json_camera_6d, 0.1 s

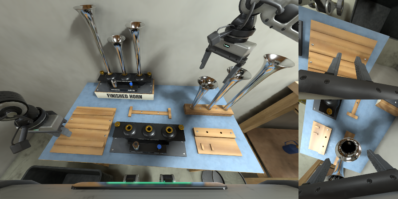R 256 -108 395, 1 62 78, -54 -65 52, 97. L -365 145 420, 0 62 79, -100 2 -1, 36. Base. Head 0 52. Camera 517, 0 -62 -78
{"right": {"position": [0.256, -0.108, 0.395], "rotation": [-0.839, 0.428, -0.335, -0.544, -0.655, 0.525], "gripper": 0.097}, "left": {"position": [-0.365, 0.145, 0.420], "rotation": [0.020, 0.785, -0.619, -1.000, 0.018, -0.010], "gripper": 0.036}, "base": [0.000, 0.000, 0.000], "head": [0.000, 0.900]}

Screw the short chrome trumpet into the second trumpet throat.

{"right": {"position": [0.255, -0.099, 0.406], "rotation": [-0.840, 0.428, -0.333, -0.542, -0.656, 0.525], "gripper": 0.097}, "left": {"position": [-0.364, 0.145, 0.420], "rotation": [0.020, 0.785, -0.619, -1.000, 0.018, -0.010], "gripper": 0.036}, "base": [0.000, 0.000, 0.000], "head": [0.000, 0.899]}
